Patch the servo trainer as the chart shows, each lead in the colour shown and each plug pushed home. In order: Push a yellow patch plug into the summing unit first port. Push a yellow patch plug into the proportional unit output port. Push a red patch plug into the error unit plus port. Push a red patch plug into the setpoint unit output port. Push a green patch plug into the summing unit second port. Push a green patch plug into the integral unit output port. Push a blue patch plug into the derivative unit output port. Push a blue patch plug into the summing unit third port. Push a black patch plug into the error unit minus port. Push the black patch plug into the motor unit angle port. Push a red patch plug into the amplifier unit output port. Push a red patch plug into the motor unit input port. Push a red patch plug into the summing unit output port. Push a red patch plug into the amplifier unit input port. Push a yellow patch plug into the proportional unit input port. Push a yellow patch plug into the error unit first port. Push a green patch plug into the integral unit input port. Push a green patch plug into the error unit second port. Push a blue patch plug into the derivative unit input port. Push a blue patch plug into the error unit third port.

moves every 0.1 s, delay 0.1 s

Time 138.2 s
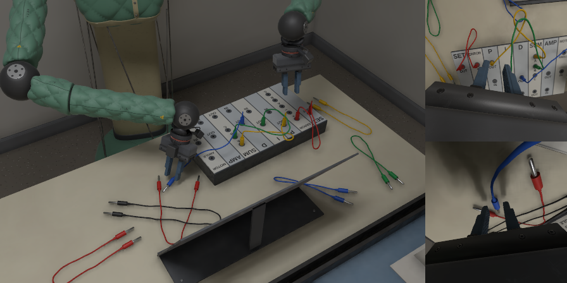C544 R469777497478592466585500447029e357701530 L565727545506597475402500478029e605650676

hold
hold
R498498500500500500471
hold
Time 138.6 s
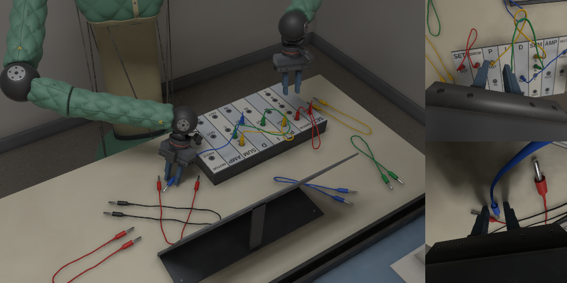C544 R469780496480592466585500448029e356703531 L566727545506597475402500478029e605650676

hold
hold
hold
hold
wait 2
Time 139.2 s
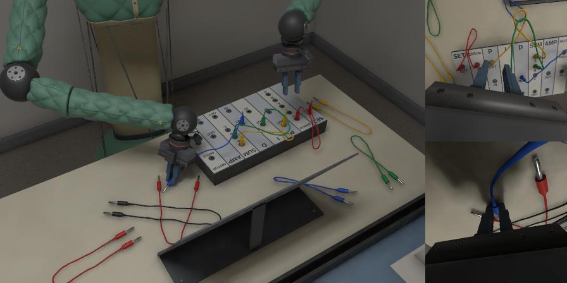C544 R469780496480592466585500448012e356703531 L565727545506597475402500478029e605650676

R497498501
hold
hold
hold
R499487501
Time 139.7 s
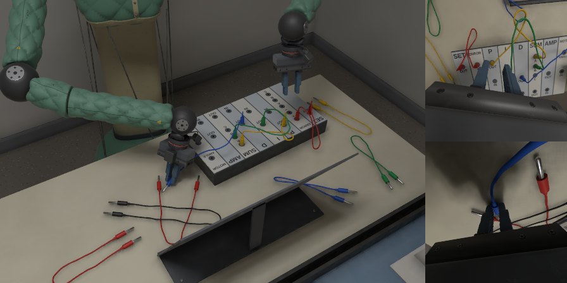C544 R468780496480592466585500448012e356703531 L565727545506597475402500478029e605650676

R500473502501502499500
R502463504504508497500e505489496
R503460507508514494500e505494498
R505461508511518491500e503500500
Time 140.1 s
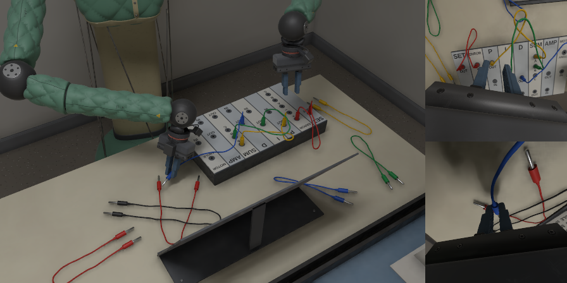C544 R469770497480593470582499443012e355699529 L565727545506597475402500478029e605650676

R506462508512521490500
R506463509511521489500
R508463510509521487500
R510464512508522486500
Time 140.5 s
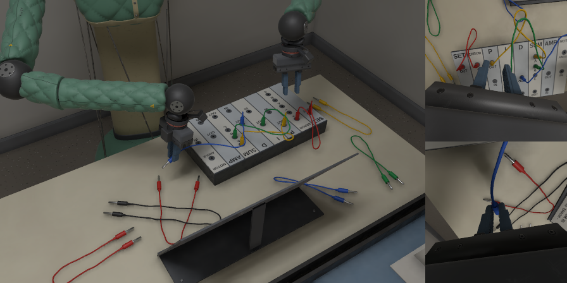C544 R471756500487598488565500424012e353700529 L565727545506597475402500478029e605650676

R513467513508522486500
R517470515507521486500
R522473516505521485500
R526479519504521484500
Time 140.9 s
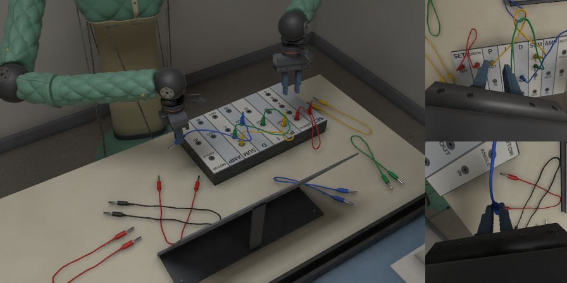C544 R478739505509600503532500405012e351705532 L565727545506597475402500478029e605650676

R529484519502521484500
R531490520501521484500
R531494520500521484500e512524514
R532497520498522484500
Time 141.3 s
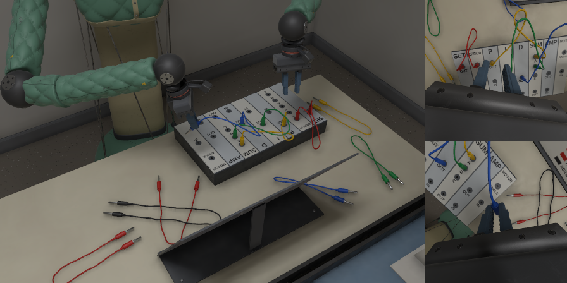C544 R491732513533595499500499400012e353714536 L565727545506597475402500478029e605650676

R531498519497521484500
R530500522496521484500
R528500524494521485500
R526501528492522485500
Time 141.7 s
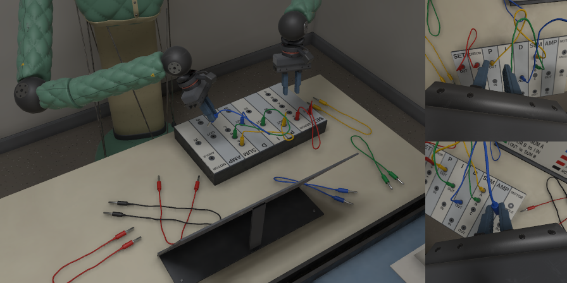C544 R505732522551584482467500405012e358726544 L565727545506597475402500478029e605649676

R521501530492522486500
R514504534491522487500
R507508534489521487500
R502517528488521488500
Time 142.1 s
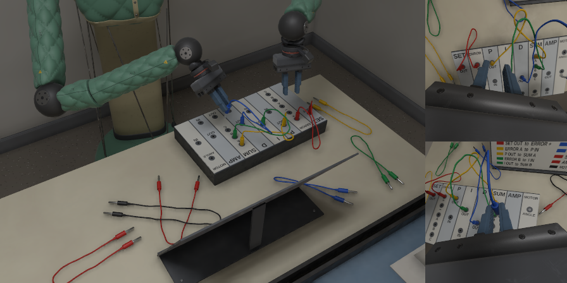C544 R515734535557569455438500422012e366742557 L565727545506597475402500478029e605649676

R499526521489521490500e511532537
R497531513491516493500e506524529
R496532507493510496500e501518522
R497526503e499511514
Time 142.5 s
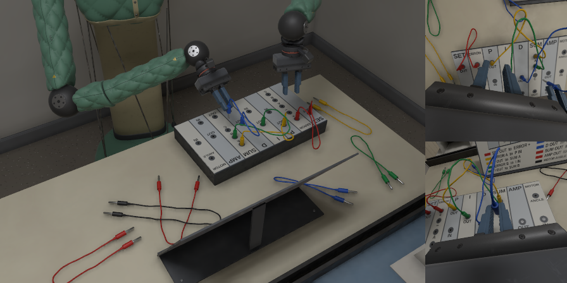C544 R515744544549552430418500443012e369756572 L565727545506597475402500478029e605649675

R498518501499501499500e499505507
R499510501
hold
hold
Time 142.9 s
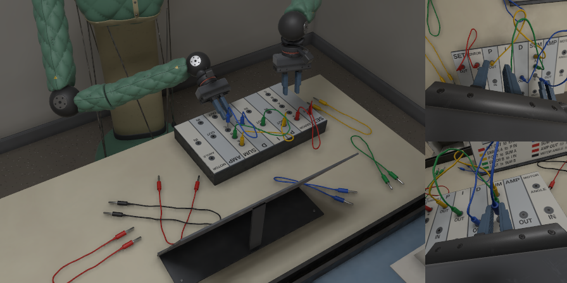C544 R515753545547548426416500446012e367759577 L565727545506597475402500478029e605649675

hold
R499499500
R499501500
R498502500501500500500
R498503501
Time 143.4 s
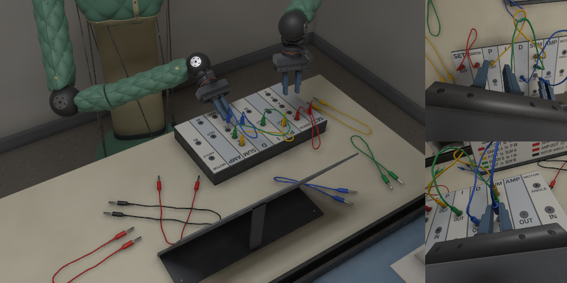C544 R515754544547548426416500446012e367759577 L565727545506597475402500478029e605649675

R499505501
R499506501
hold
hold
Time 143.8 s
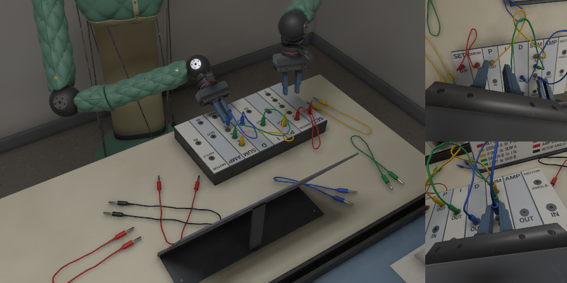C544 R515756544547549427416500446012e367760578 L565727545506597475402500478029e605649675

hold
R499504500
R499509500
R499510501e502500500
